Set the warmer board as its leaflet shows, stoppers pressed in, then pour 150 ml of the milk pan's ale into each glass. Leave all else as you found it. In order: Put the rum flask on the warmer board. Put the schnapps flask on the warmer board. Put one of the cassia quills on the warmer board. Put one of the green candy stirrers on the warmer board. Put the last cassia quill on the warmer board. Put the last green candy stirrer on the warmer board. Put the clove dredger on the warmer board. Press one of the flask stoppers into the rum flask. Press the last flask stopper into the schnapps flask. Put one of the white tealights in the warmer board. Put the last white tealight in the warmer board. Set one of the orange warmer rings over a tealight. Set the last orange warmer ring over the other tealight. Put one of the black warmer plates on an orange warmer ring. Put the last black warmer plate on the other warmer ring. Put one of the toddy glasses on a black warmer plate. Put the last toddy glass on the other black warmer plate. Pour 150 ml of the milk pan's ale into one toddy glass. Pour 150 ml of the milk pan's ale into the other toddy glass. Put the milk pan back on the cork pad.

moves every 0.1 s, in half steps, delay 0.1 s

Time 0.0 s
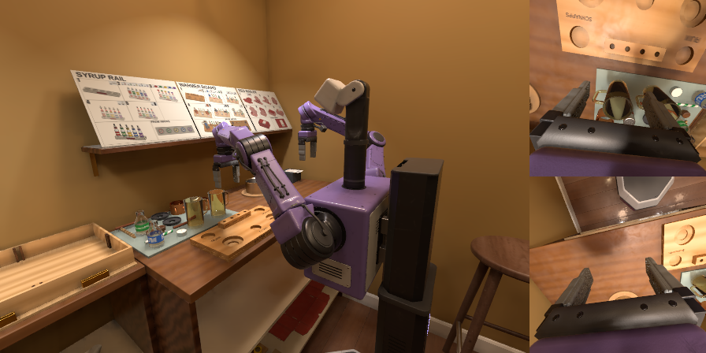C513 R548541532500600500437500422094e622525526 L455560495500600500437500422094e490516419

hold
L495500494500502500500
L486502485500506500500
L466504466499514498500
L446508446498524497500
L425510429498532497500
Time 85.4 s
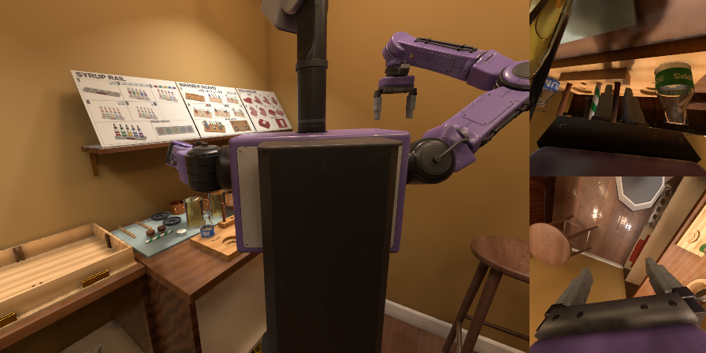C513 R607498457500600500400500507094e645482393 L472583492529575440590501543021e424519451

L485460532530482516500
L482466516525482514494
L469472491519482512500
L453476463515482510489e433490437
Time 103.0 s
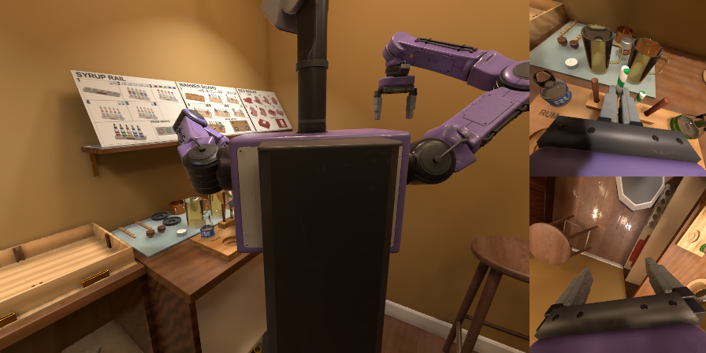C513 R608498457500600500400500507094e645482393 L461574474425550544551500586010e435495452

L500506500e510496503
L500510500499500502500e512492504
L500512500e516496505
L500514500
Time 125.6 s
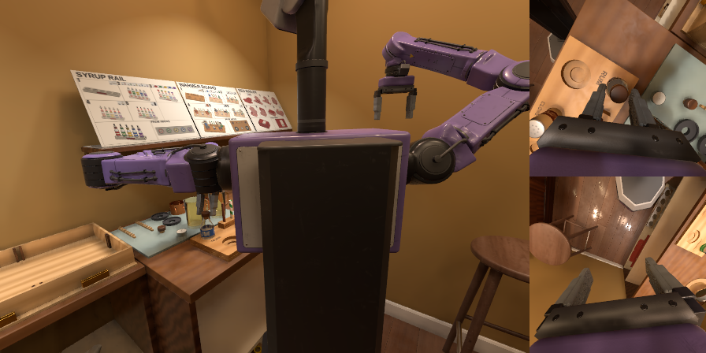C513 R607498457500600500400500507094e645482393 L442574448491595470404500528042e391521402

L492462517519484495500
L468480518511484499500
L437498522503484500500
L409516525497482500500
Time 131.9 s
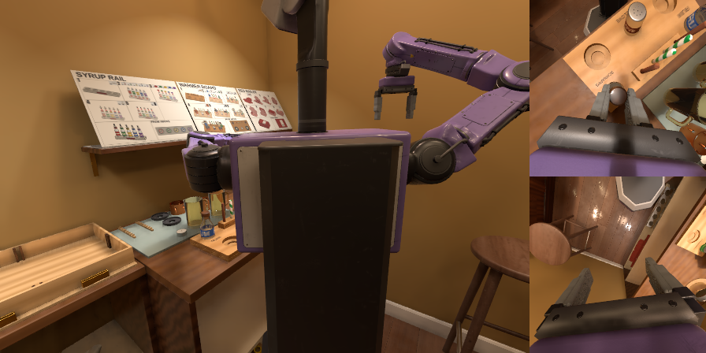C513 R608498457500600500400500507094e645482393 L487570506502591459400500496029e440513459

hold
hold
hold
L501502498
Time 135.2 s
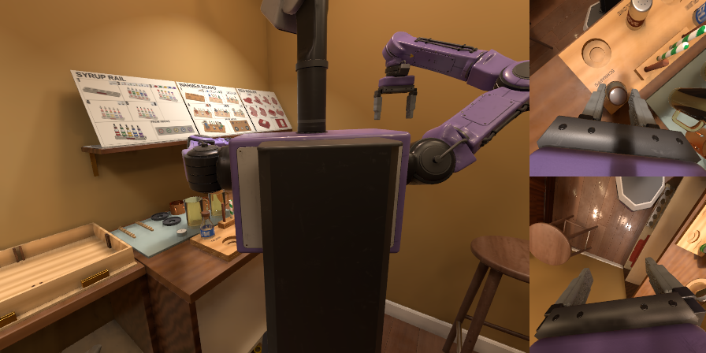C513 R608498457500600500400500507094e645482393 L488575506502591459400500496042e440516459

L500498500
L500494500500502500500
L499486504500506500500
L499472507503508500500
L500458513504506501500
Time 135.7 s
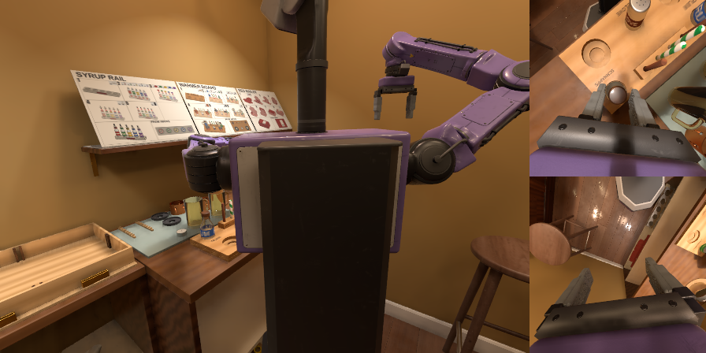C513 R607498457500600500400500507094e645482393 L488574507501591459400500497042e441515459

L499458512504500501500e503486500
L497466508502494501500e500488497
L485478493500490500500
L470486479497486500500
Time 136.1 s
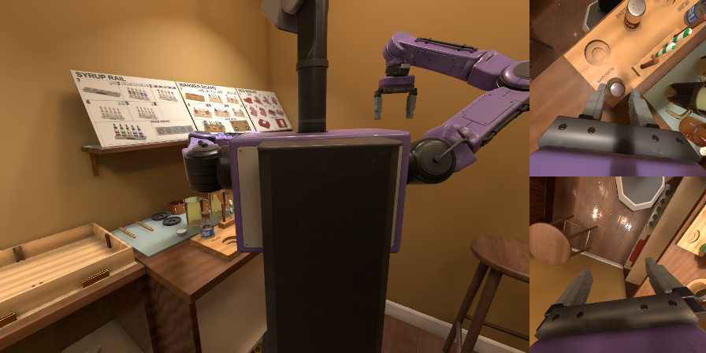C513 R608498457500600500400500507094e645482393 L487568508501592461400500497042e441513459

L448490459496482499500
L428494446493476499503
L411498432491472498500e393498442
L400502424490468497500e387506430
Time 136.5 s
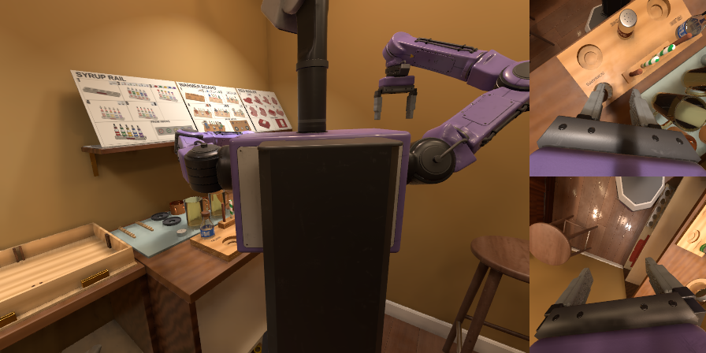C513 R608498457500600500400500507094e645482393 L478566502506591460401500486045e431510455

L395506420488466496500e387512417
L395510417485462496500
L397514414484460495500
L400516414484458495504
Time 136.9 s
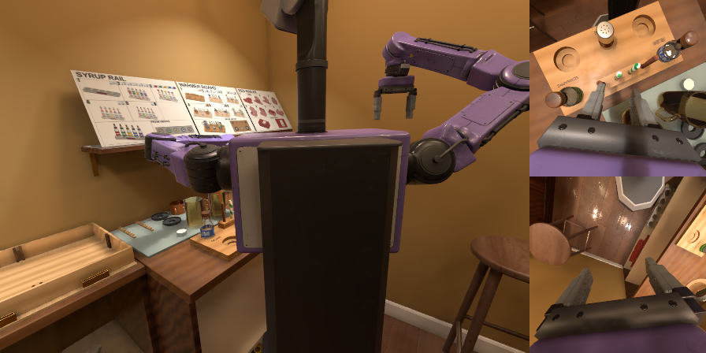C513 R607497457500600500400500507094e645482393 L461567489516589456406501466045e412511442

L406514416483458492500
L413514417483456492500
L422512418483456489500
L426510419484456488500
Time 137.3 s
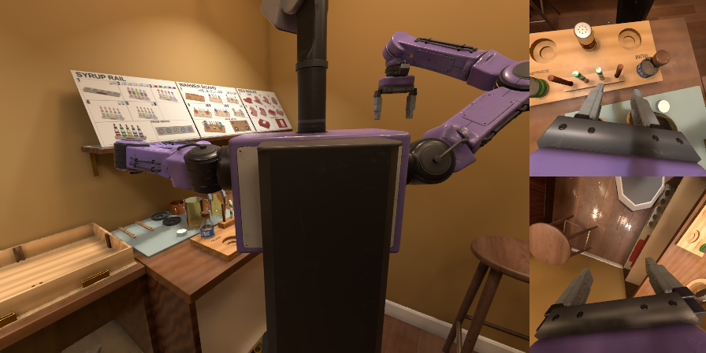C513 R607498457500600500400500507094e645482393 L445570475531584455417500444049e399515424

L429506422484456488500
L430504424486456489500
L429504432489456489500
L427506440492458491500
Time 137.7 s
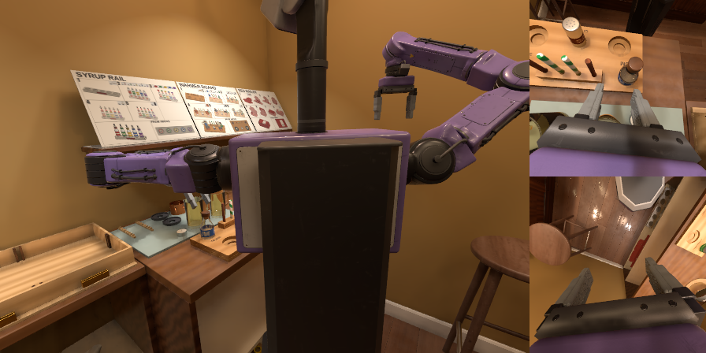C513 R607498457500600500400500507094e645482393 L433571462548577459435500424049e391521405

L426514458494460495500e495522415
L430522476498464499500
L435538495502466504500
L443550508503470510500
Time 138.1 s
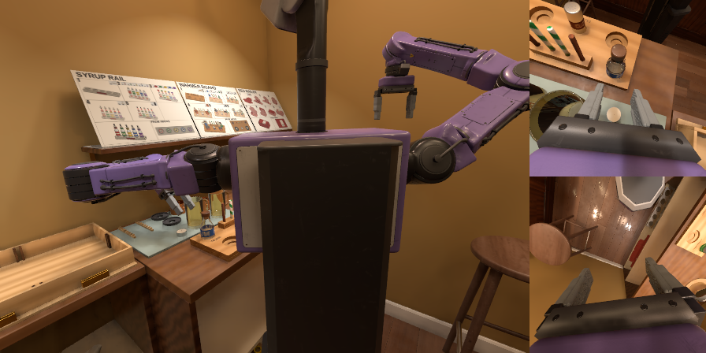C513 R607497456500600500400500507094e646482393 L421573455559575470454500411049e390525389

L454556517505474514500
L466556521506480518500
L478544518506486518500
L489530511505492514500
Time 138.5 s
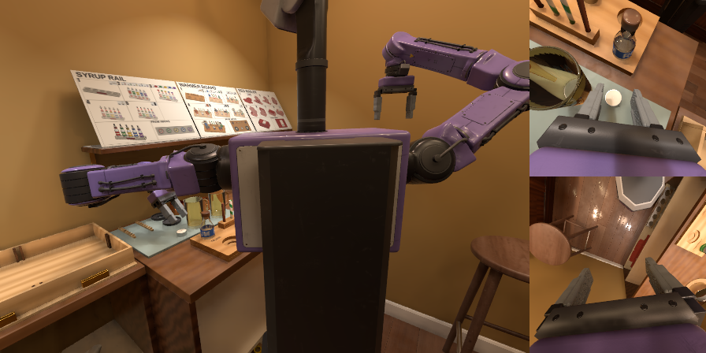C513 R607498457500600500400500507094e646482393 L414582458557580480467500406049e390527386

L495514506504496508500
hold
hold
hold
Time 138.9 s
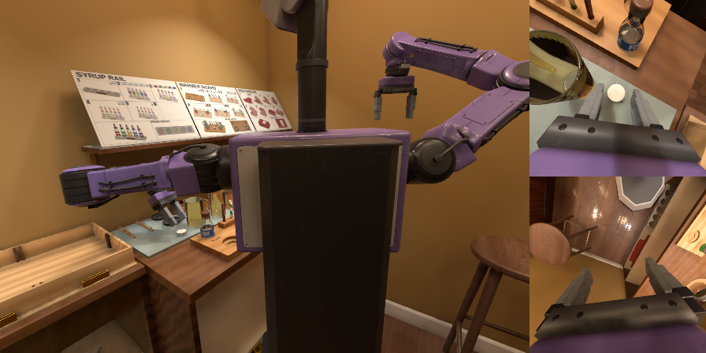C513 R607498457500600500400500507094e646482393 L413585459553583483470500405049e390527386

L504510498
L507522498
L512538494
L515546494
L515544494
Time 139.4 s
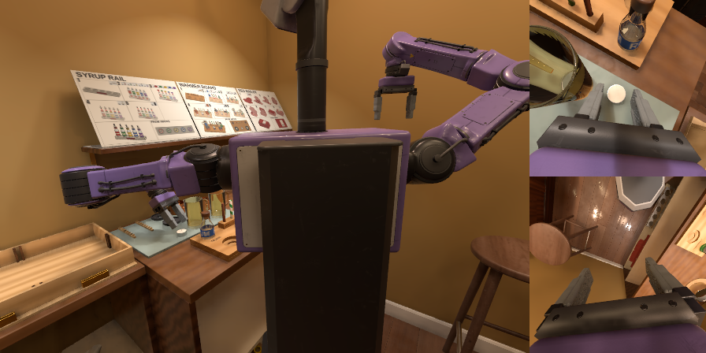C513 R607498457500600500400500507094e646482393 L414588459553583483470500405049e390527386

L511534496
L507520498
hold
hold
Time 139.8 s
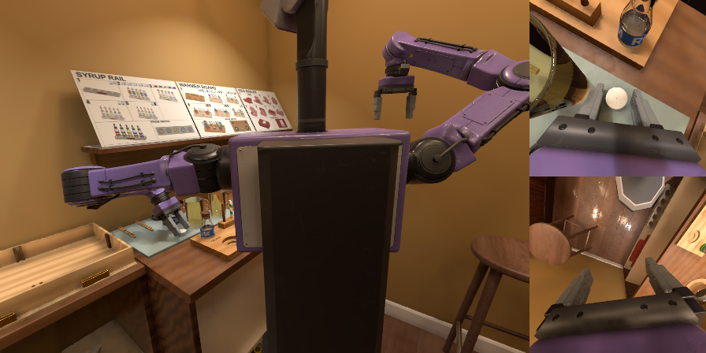C513 R607498457500600500400500507094e646482393 L415594458553583483469500405049e390527386

L500500500500500500476
hold
hold
hold
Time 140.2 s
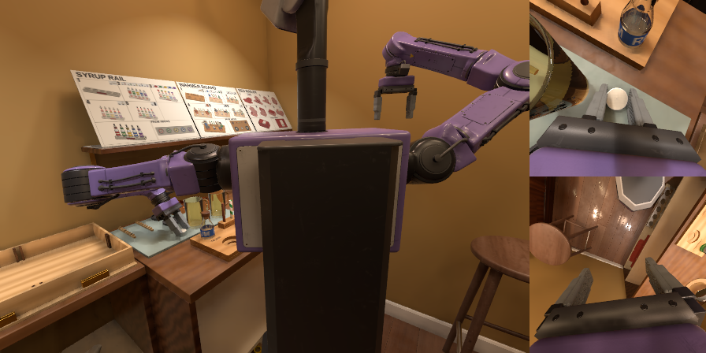C513 R607498457500600500400500507094e646482393 L416595458553583483469500405037e390527386

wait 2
L501486498
L502470497500502500500
L511442489500504500500
L523418477500510500500
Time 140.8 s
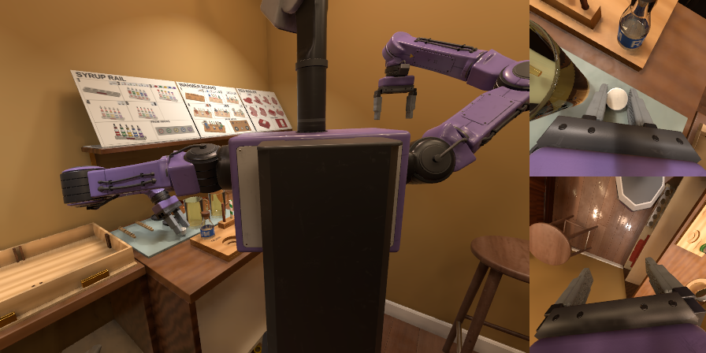C513 R607498457500600500400500507094e646482393 L416592458553583483469500405037e390527386

L542402466500516500500
L558396459498520499500
L573400456498526499500
L585410453497530500500
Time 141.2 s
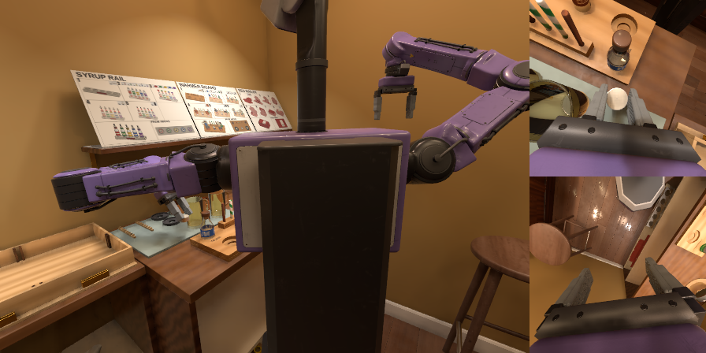C513 R607498457500600500400500507094e646482393 L423576452551583479461501408037e391528381

L597428451497536500500
L605448450498540499500
L608474453498544499500
L607500454498546499500
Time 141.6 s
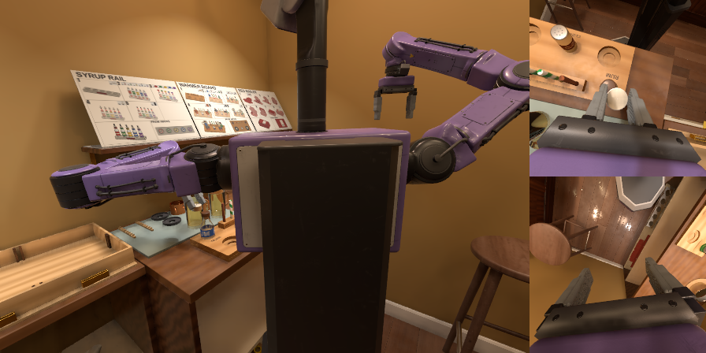C513 R607498457500600500400500507094e646481393 L439564444546583469443500418037e390526381

L603530459498548499500
L597554464498548499500
L589578471498548499500
L578594475501546498500
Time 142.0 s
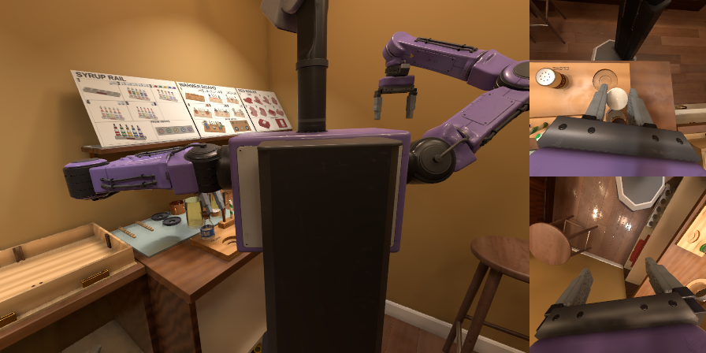C513 R607497457500600500400500507094e646482393 L456569438535583457423499436037e390524390

L563604481501542498500
L547604486501536498500
L527586491501528498500
L514564495501518498500
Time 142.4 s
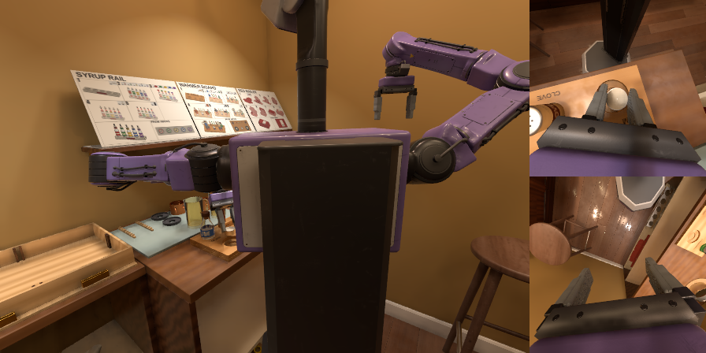C513 R608498457500600500400500507094e646482393 L466586435524583449410499456037e392522406

L504538498
hold
hold
hold
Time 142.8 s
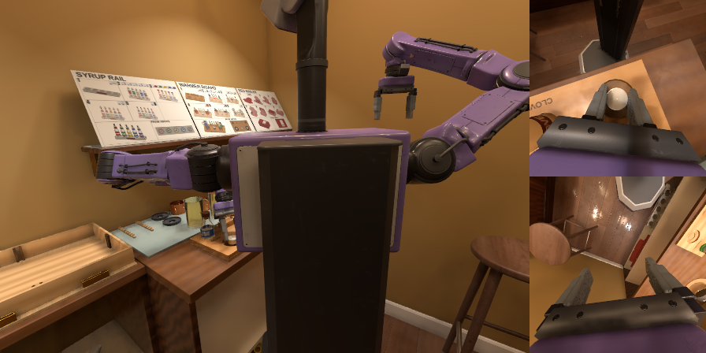C513 R607498457500600500400500507094e646482393 L467592434522583448408500462037e393522412

hold
L500502500
L500504500
L500506500
L500508500
L500510500
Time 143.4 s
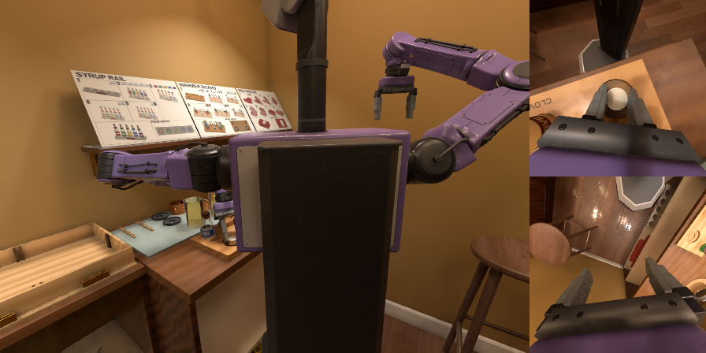C513 R607498457500600500400500507094e646482393 L467593434522583448408500462037e393522412

L500510500
L500512500
L500512500
hold
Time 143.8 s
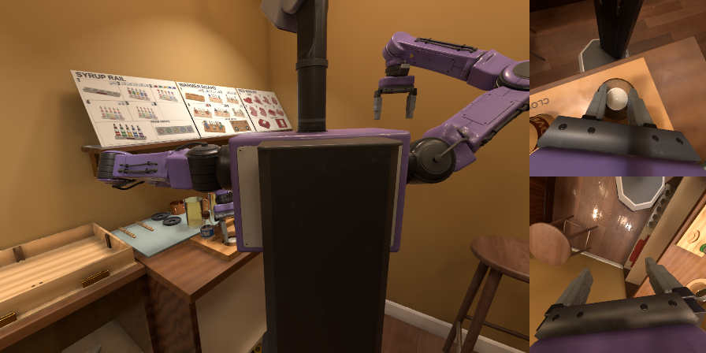C513 R607498457500600500400500507094e646482393 L467595434522583448408500462037e393522413

L500504500
L500502500
hold
hold
L500502500500500500510
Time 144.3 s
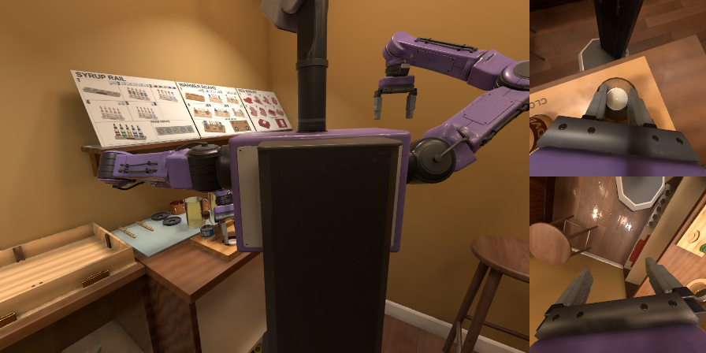C513 R607498457500600500400500507094e646482393 L467596434522583448408500462037e393522413

L500502500500500500507
hold
hold
L499494502502500501500
L498482506506500502500
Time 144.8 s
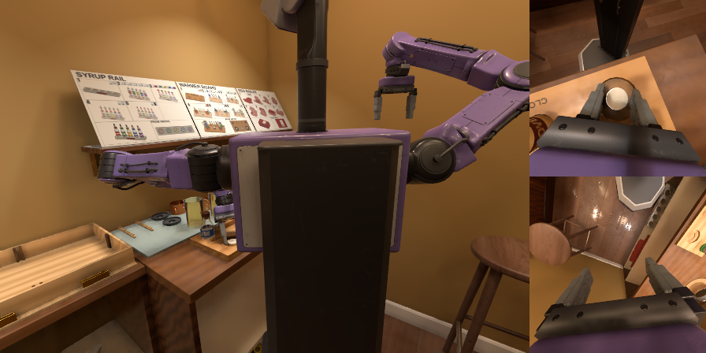C513 R608498457500600500400500507094e646482393 L467596434522583448408500462046e393522413

L492460519513500505500
L486436537521498509500
L477418558529498512500
L469412575533498516500
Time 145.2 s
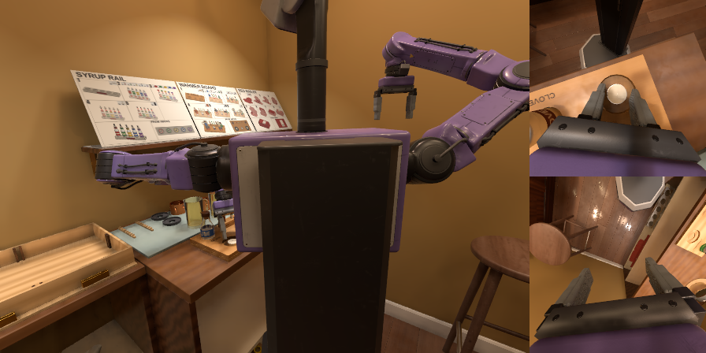C513 R607498457500600500400500507094e646482393 L466590437520586454408500461044e393521411

L461412589535498517500
L455416599538498517500
L450424609538498517500
L446432615539498518500
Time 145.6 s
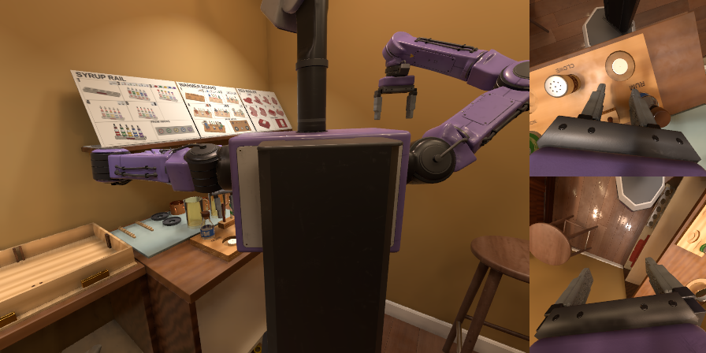C513 R607498457500600500400500507094e646482393 L460576451512595472408500460044e392518409

L443444618539498518503
L439454623539498518500
L437466626539498518500
L434476629538496520500e509496527
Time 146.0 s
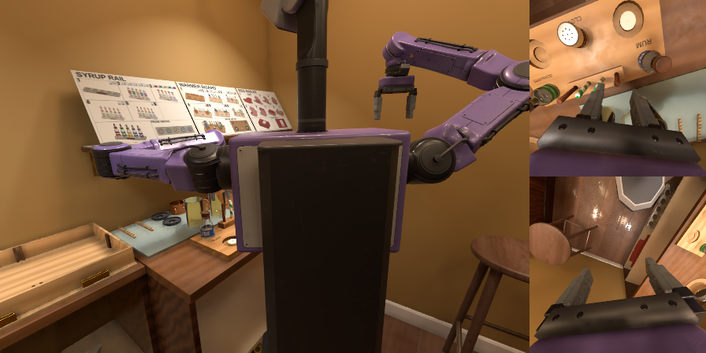C513 R607498457500600500400500507094e646482393 L451566471503600494409500459047e393515412

L433486628536498518500
L431498627536498518500
L430508625536498516503
L428518624533500516500
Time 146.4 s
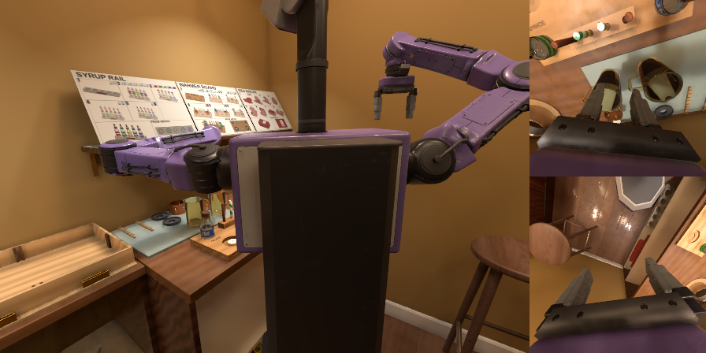C513 R607498457500600500400500507094e646482393 L440562492493599515409500458047e395515416

L429528620532500515500
L430538618529500515500
L430550613526502513500
L430556608523502510500
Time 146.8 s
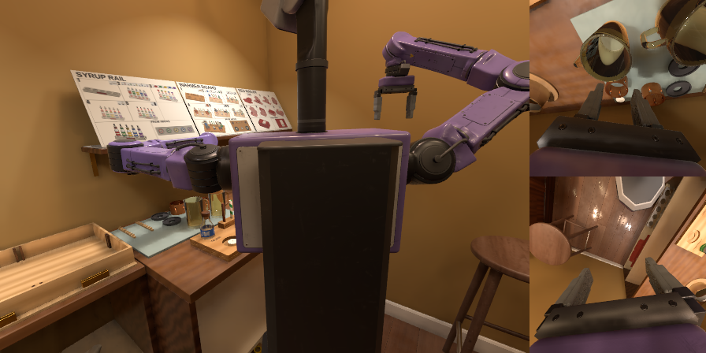C513 R607497457500600500400500507094e646482393 L428566513485594532410500457050e397515421

L427562603517504508500e522520543
L428562599512504504500
L427560593506506502500
L428556586500506500500
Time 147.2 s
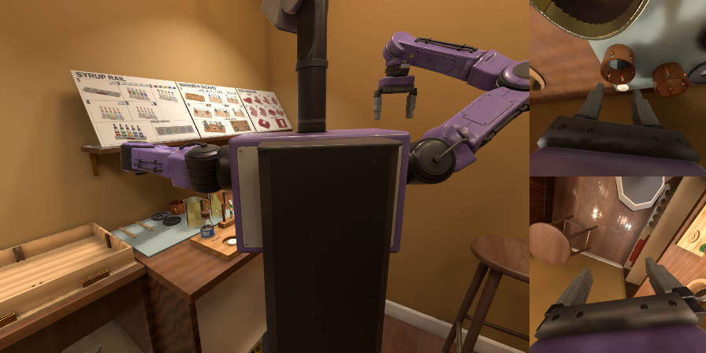C513 R607497457500600500400500507094e646482393 L417576531481589541409500458050e401517429

L436548572496506499500
L451536553494506498500
L468522531
hold
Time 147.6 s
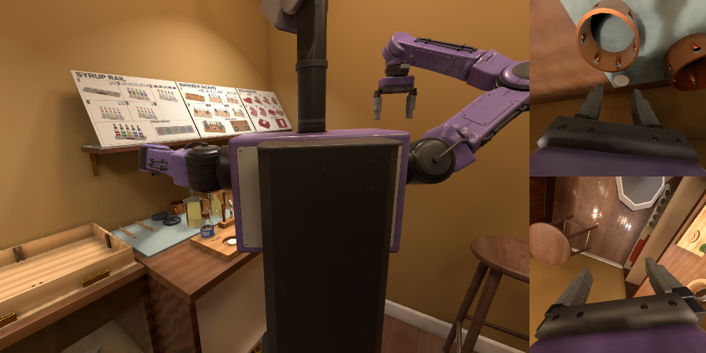C513 R607498457500600500400500507094e646482393 L406584544483590539408500461050e409520439

hold
L497502500
hold
hold
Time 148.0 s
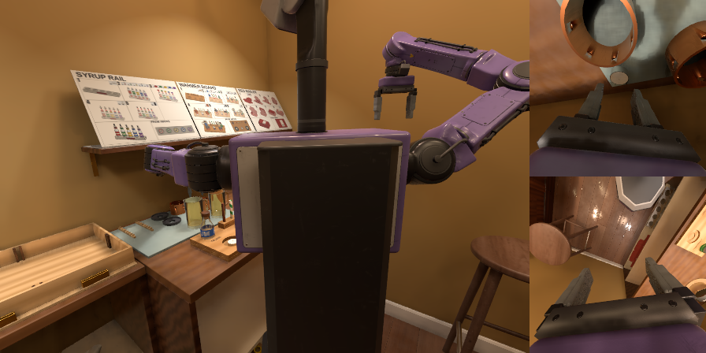C513 R607497456500600500400500507094e645482393 L404585545484591539407500462050e411521441

L500512503
L499522504
L497538508
L496546512
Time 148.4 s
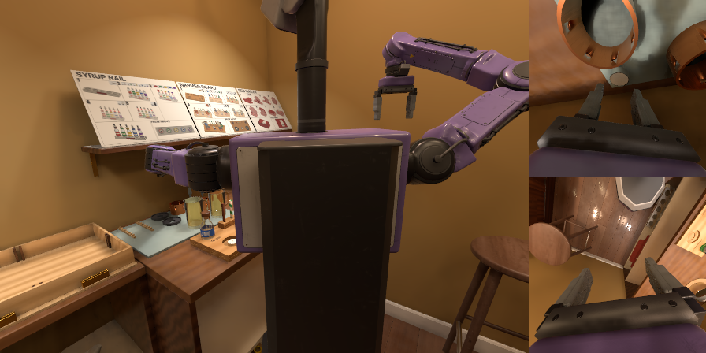C513 R607498457500600500400500507094e645482393 L404587546484591539407500462050e411522442

L496546512
L495534509
L496520505
hold
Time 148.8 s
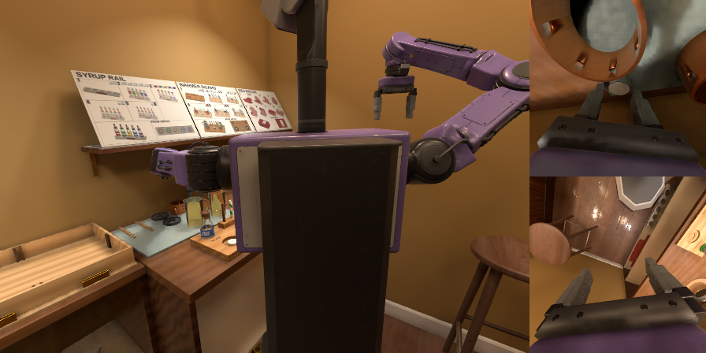C513 R607498457500600500400500507094e645482393 L403594548484591539407500462050e415525445

hold
L500500500500500500476
hold
hold
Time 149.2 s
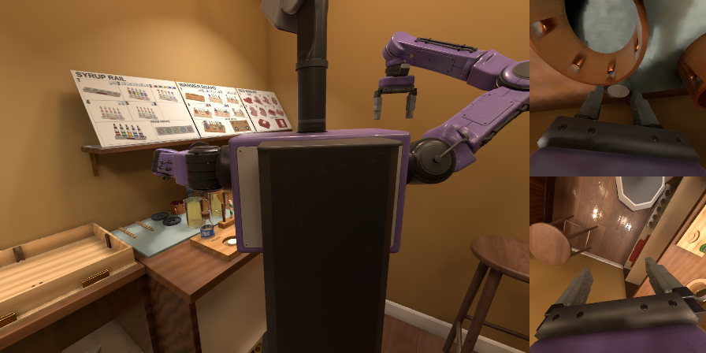C513 R607498457500600500400500507094e645482393 L403595548484591539407500462037e415525445

hold
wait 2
L504490501500504500500
L513480503500506500500e495498493
L539466505500512500500e495490496
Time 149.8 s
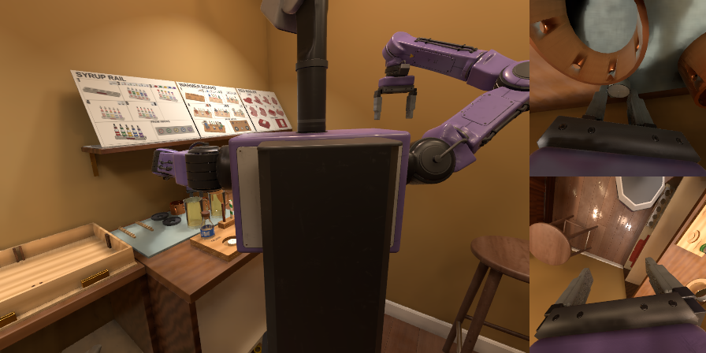C513 R607498457500600500400500507094e645482393 L403595548484591539407500463037e415525445

L568454507500516500500e495486493
L597446502500518500500
L616446497500520500500
L625448483500520500500
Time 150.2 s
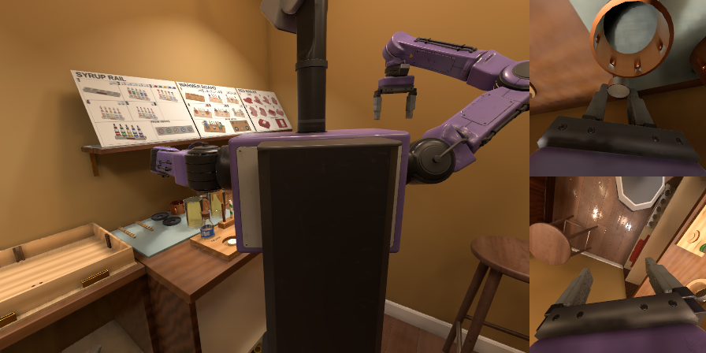C513 R607498457500600500400500507094e645482393 L415587549488590541404500471037e414523444

L626450472498520499500
L625454458498520499500e487478487
L622458445498518499500e484482482
L616460433498518499500e482482481
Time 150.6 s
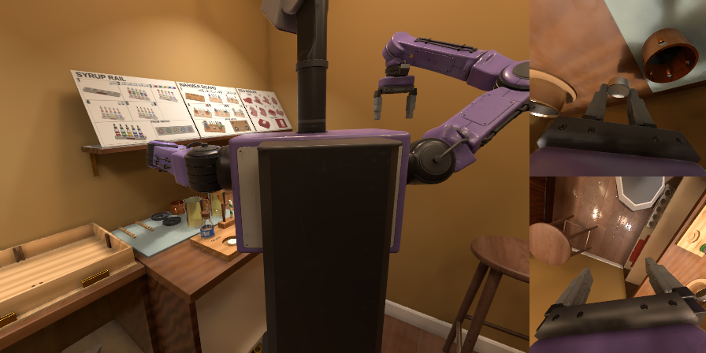C513 R607498457500600500400500507094e645482393 L436579544492590542401500483037e413518443

L610464421498516499500e479482476
L602466409498514499500
L593470400498510499500
L587474393498508499500
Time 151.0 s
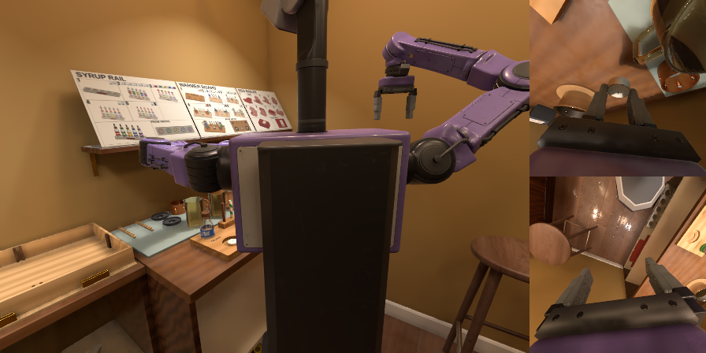C513 R607498457500600500400500507094e645482393 L454572531496590543400500492037e409515439

L584480390
L584486390e491488485
L587492393e501490498
L595504399497496500500e515490517
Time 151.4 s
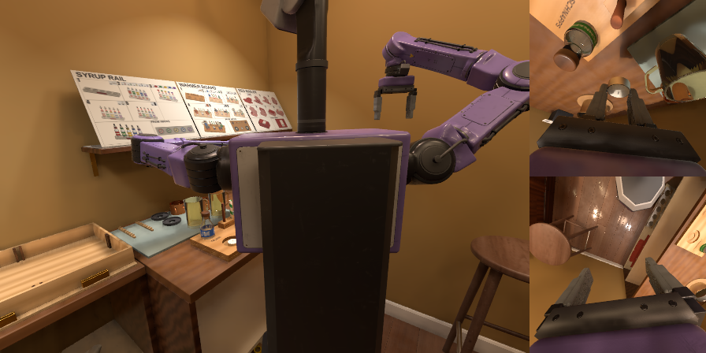C513 R607498457500600500400500507094e645482393 L468569512498590543400500494037e406512435

L600514408499494502500e531486535
L604534419499490502500e551486552
L604550429500486500500e565494563
L601568442498478499500
